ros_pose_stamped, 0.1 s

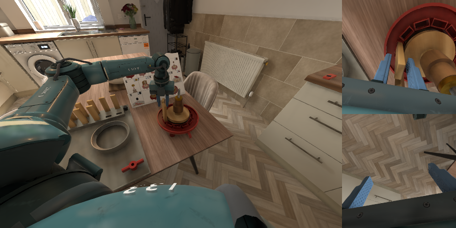R 327 -352 342, 0 0 -100, 0 100 0, 110. L 509 275 139, 0 -1 -100, 37 -93 1, 30. Base. Head 26 43. Camera 104 36 505, 66 32 -68, 43 -90 0
right_pose: {position: {x: 0.3270, y: -0.3524, z: 0.3423}, orientation: {x: 0.000, y: -1.000, z: 0.000, w: 0.000}}
right_gripper: {position: 0.1100}
left_pose: {position: {x: 0.5085, y: 0.2755, z: 0.1385}, orientation: {x: 0.982, y: 0.186, z: -0.002, w: 0.004}}
left_gripper: {position: 0.0301}
base: {forward: 0.0000, left: 0.0000, turn_left: 0.000}
head: {pan: 0.449, tilt: 0.751}

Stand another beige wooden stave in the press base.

left_pose: {position: {x: 0.5085, y: 0.2755, z: 0.1545}, orientation: {x: 0.982, y: 0.186, z: -0.002, w: 0.005}}
base: {forward: 0.0001, left: 0.0001, turn_left: 0.000}
head: {pan: 0.447, tilt: 0.750}
